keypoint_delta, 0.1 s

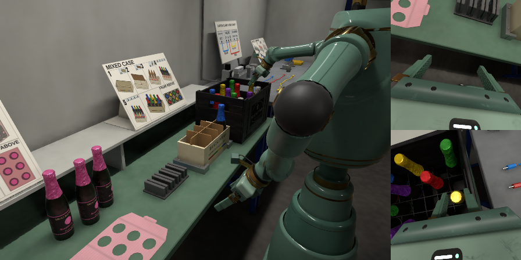R 338 376 1524, -46 84 29, 53 0 85, 38. L 104 526 661, -56 77 32, 49 -1 87, 110. Base. Camera 610, 0 41 91, 100 -1 0

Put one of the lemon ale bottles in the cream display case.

R500499501520501530479501466 L500500500 B500500500
